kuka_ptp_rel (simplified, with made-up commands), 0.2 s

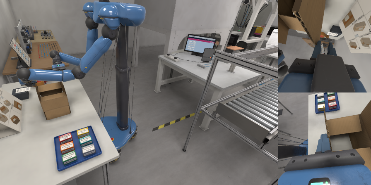R joints -8 5 115 49 -106 116, 430 -5 281, -3 73 -69, 100 4 0, 0. L joints -5 36 67 47 -94 105, 647 5 282, 4 -73 -68, 100 5 0, 26. Torso joints 785. Base. Camera 475 1246 870, -46 -71 -53, -86 51 6

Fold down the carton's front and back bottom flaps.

R: PTP_REL {A1 -0.24, A2 3.19, A3 -4.41, A4 -1.97, A5 0.22, A6 -1.12}
L: PTP_REL {A1 -0.85, A2 -3.91, A3 6.54, A4 -1.76, A5 -1.79, A6 2.19}
L: GRIP(25.6)
